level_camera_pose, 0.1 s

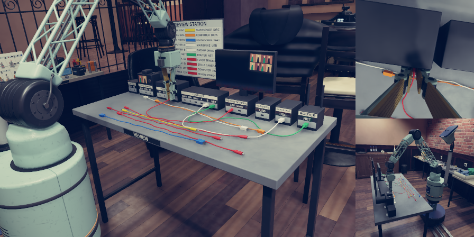R -71 422 1461, -1 100 0, 73 0 -68, 10. Base. Camera 466, -3 36 93, 100 8 0
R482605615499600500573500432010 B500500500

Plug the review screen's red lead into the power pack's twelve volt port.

R483605617500600500573500432000
